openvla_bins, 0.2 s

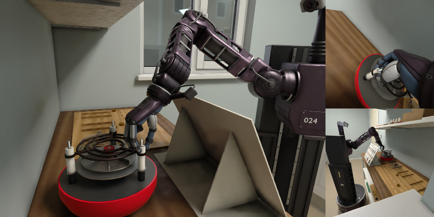R -50 91 503, -1 98 21, -86 10 -51, 9, tips 13 27 104, 20 49 105, 4 50 105, -8 35 47, -18 35 42. Base. Camera 375, 2 -97 -25

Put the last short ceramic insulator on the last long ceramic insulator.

128 127 128 128 128 128 0 127 118 132 130 133 130 128 133 131 128 128 128 128 128 128 128 128 128
